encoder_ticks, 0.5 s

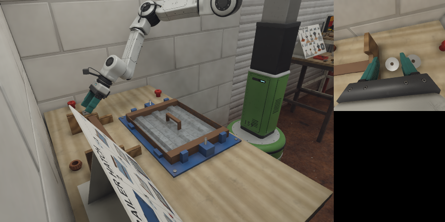R joints 61 87 -135 92 7 -24 -78, 945 -202 78, 71 0 -71, 0 -100 0, 58. Torso joints 520. Base. Camera 1095 696 493, -47 -74 -48, -83 55 -4
2747,3040,511,3090,2122,1779,1158,58,520,0,0,2048

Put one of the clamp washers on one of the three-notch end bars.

2741,2997,514,3042,2101,1791,1153,58,520,0,0,2048
